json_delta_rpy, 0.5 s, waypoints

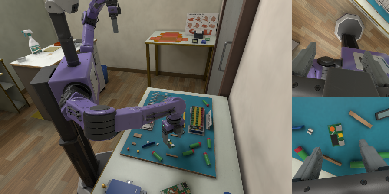R 492 -345 74, 0 0 -100, 97 25 0, 73. L 293 207 494, 0 0 -100, 0 -100 0, 94. Base. Camera 292 -845 723, 12 80 -59, 98 -19 -5

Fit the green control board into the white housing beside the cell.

{"right": {"position": {"x": 0.4, "y": 1.1, "z": -26.6}, "rotation": {"roll": -0.1, "pitch": -0.2, "yaw": -0.1}, "grip": 0.30}, "left": {"position": {"x": -0.1, "y": -0.1, "z": 0.0}}}
